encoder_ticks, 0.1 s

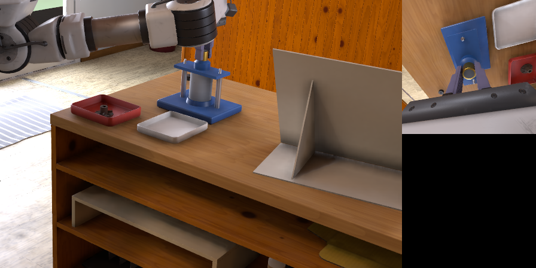R joints 32 100 -81 93 101 -98 -54, 751 144 152, -1 1 -100, -90 -44 0, 25. Torso joints 579. Base. Camera -37 -1320 608, 44 81 -38, 89 -45 7
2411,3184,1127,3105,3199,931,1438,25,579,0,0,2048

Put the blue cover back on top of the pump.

2410,3185,1125,3105,3198,930,1439,40,579,0,0,2048
